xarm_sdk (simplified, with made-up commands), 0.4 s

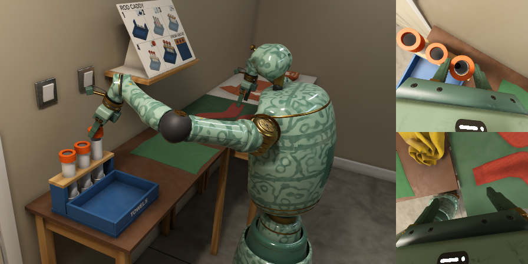R 358 -397 174, 19 1 -98, 1 -100 -1, 110. L 642 402 242, 48 14 -86, 28 -96 0, 52. Base. Camera -163 1321 805, 37 -83 -42, -90 -43 7
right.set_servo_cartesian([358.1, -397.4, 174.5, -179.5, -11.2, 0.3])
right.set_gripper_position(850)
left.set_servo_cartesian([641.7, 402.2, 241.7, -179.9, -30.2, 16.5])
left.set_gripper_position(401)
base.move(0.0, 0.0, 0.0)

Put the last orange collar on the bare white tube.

left.set_servo_cartesian([643.7, 400.4, 218.9, -180.0, -30.2, 16.6])
left.set_gripper_position(324)
base.move(0.2, 0.0, 0.0)
